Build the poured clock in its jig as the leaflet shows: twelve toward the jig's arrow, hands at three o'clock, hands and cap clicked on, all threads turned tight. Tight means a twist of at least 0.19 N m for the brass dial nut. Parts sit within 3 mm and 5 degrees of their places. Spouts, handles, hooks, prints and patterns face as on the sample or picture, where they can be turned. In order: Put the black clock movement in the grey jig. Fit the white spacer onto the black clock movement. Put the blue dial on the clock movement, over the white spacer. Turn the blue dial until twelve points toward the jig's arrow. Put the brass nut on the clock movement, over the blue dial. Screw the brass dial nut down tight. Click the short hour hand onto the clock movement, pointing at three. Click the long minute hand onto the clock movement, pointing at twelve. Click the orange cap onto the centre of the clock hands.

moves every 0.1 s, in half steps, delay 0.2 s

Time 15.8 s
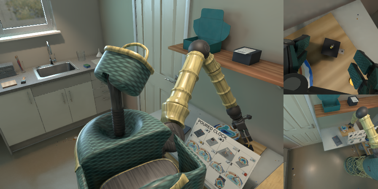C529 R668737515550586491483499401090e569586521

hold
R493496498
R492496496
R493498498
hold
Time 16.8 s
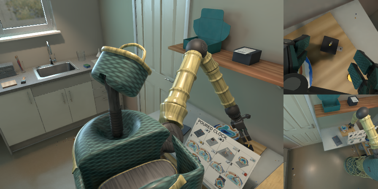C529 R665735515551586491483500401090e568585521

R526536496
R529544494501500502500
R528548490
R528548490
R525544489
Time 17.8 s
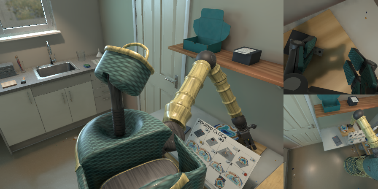C529 R678755513550586491483500401070e581602524

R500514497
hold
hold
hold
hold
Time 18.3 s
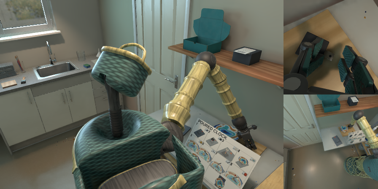C529 R678755511551586492482502402047e583604524

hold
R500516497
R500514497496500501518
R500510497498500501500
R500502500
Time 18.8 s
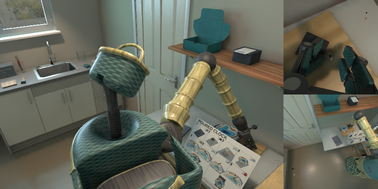C529 R679755512551586493482502402047e584605524

R494490500
R487480500
R477462501
R467448502
R462442501
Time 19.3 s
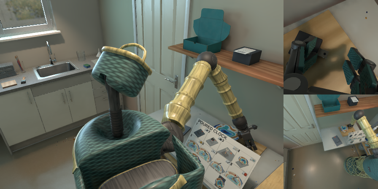C529 R679755512550586492482502402067e583603523

R460440500
R460442500
R463450500
R470460499
R479470500
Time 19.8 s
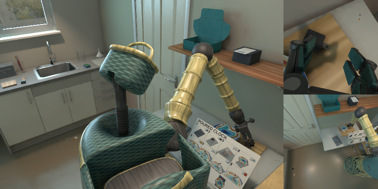C529 R673743514550586492482501402070e570588522

R486484499
R494494502
hold
hold
hold
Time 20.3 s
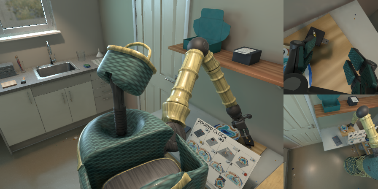C529 R666734514551586492482502402070e565582520

hold
R511510504
hold
R504504502
R500500500
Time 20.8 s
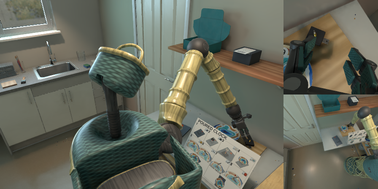C529 R666734514551586492482502402070e570584519

R497498497
R497496497
R499496498
R496498498
R495498497
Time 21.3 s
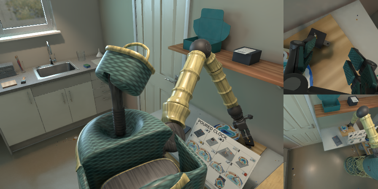C529 R669736515550586492482501402070e569584520

hold
hold
hold
R494502500507494496520
R491502502516488494500e517520504
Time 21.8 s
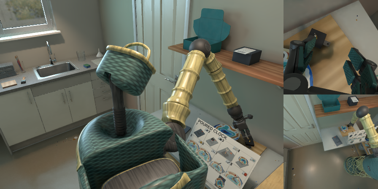C529 R669736515551586492482501402070e569584520

R492498515527480488500e512518505
R496496527534476484500e510526512
R507498533530486477500e497546534
R520502536521502475500e474566556
R530508535497524484500e446568564
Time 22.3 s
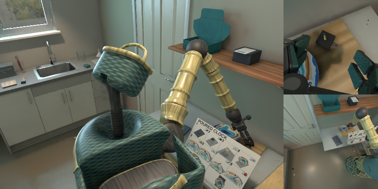C529 R667734518557581515496520402090e567586523

R533514533476538499500
R523510525469536519500
R516498516471526530500
R510492505481514530500
R501492504490504522500
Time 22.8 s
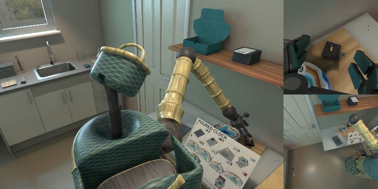C529 R673736526564577497478514403090e559598533

R494492505496500511500
hold
R493494495500500500500
hold
R495496494500500500480
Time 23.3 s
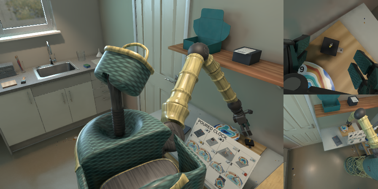C529 R675736529549586485471500404090e569590524

R498504494
R502514493
R512530490
R522542486
R528550487
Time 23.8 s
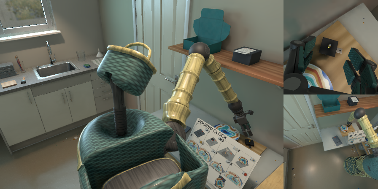C529 R676737527549586485471500404070e569590524

R531554490
R529552491502500499500
R525546492
R519534494
R515526496
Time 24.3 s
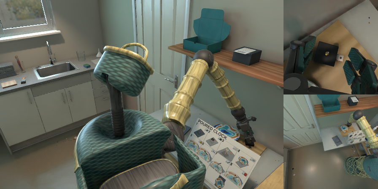C529 R682748524549586485471500404070e579602526

R509516498500500500500
R502508496
hold
hold
hold
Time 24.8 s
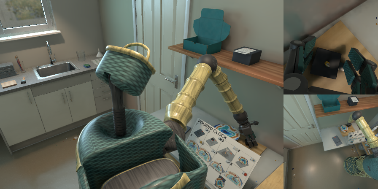C529 R687757523549586485471500404070e583608526

R489492496502500499480
hold
hold
R492496496
hold
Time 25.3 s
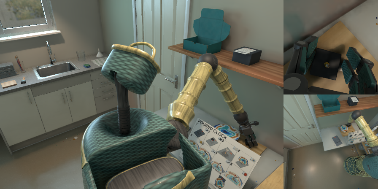C529 R687756523549586485471500404054e580605526

hold
hold
hold
hold
hold
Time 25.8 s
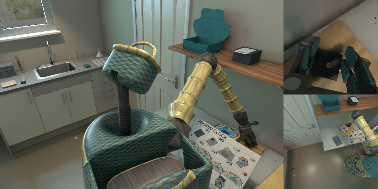C529 R687756523550586485471501404054e579604526

hold
R496502501
R493500501
R490498498
R490496498
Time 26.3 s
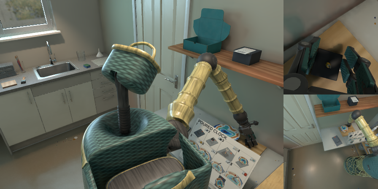C529 R686756523550586485471501404054e579605526

R492498499
R494500500
hold
hold
R495488497
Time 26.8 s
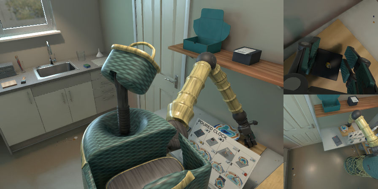C529 R685755523550586485471501404054e579604527

R491472492
R482450479499500498500
R473432462496496493500
R466418450492488481500
R456410451487476469500
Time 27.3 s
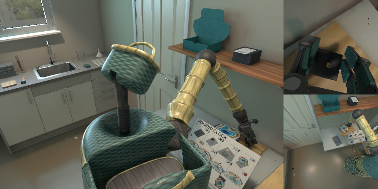C529 R683749520550585485471500404054e576598525

R444406474480452464500e380564581
R435408500473430465500e376578576
R428418527471416475500
R425434548473408486500
R427454565476408497500e494498500
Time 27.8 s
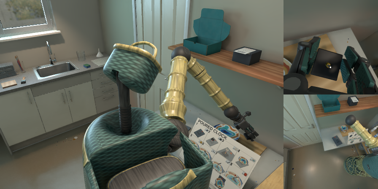C529 R674727513571571494498493400054e538600540

R427472578479410502500e515480490
R429488586481412506500e522478489
R436502591481412508500e522478489
R440518590482414510500e517480489
R429516581485416510500e511486491
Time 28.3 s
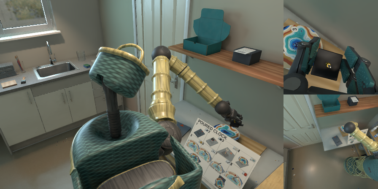C529 R646708529561568542575469441054e523598541

R408504570486418509500e505490493
R394502564486418509500e503496497
R389508557485418510500e508508504
R391514553486422512500
R392522549484428516500
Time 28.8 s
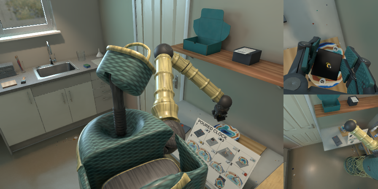C529 R627713551513580559595473516054e520594539

R395530547481436518500
R401538544483452520500
R409544541486468520500
R412548535490484513500
R407548526495494507500
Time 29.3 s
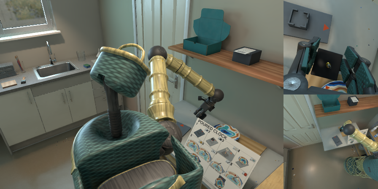C529 R596719563469586540570492571054e516599542

R394540511500498503500
R388536498
R386534483
R393534475
R413532471
